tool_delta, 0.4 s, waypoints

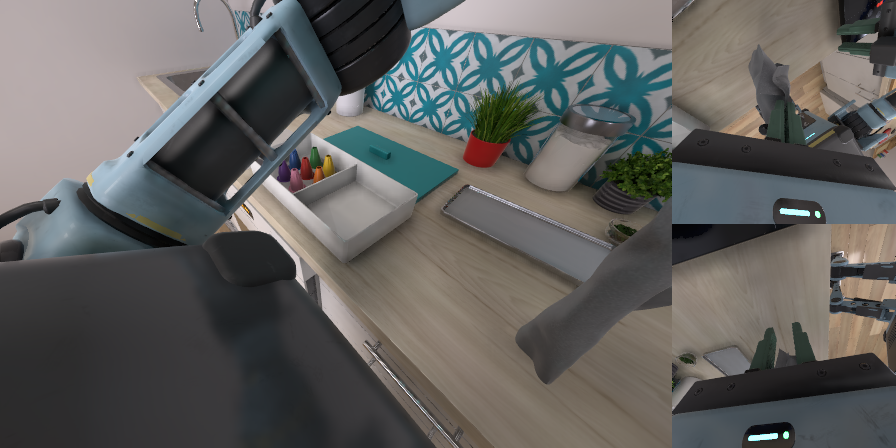R 375 176 -61, -10 99 12, -76 0 -65, 24. L 268 68 102, -1 92 -39, -1 -39 -92, 3. Base. Head 49 46. Camera 1244, 0 72 70, 100 0 0

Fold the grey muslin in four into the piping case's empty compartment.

R500499501500500501500 L480470520500500499497 B500500500
